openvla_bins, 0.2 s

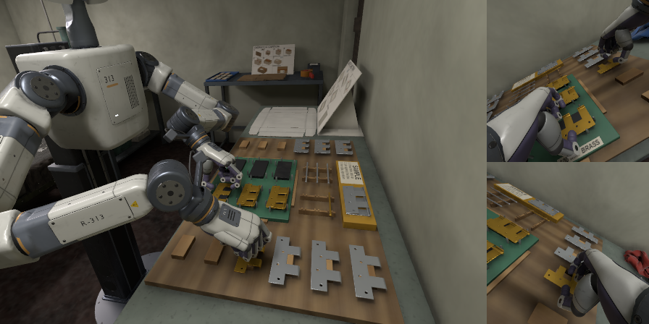R 3 176 563, 10 75 65, 98 3 -17, 13, tips 18 27 107, 18 67 108, 6 44 74, -10 40 66, -22 39 59. L -58 79 754, 10 98 20, -94 3 33, 31, tips 16 -15 109, 16 -79 109, 6 -43 74, -9 -39 64, -22 -40 58. Base. Camera 1296, -6 -89 -45

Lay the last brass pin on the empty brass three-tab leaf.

128 128 128 128 128 128 34 128 128 128 128 128 128 128 128 128 128 128 128 128 128 128 153 122 118 128 129 127 83 128 128 128 128 128 128 128 128 128 127 127 129 128 128 128 128 128 128
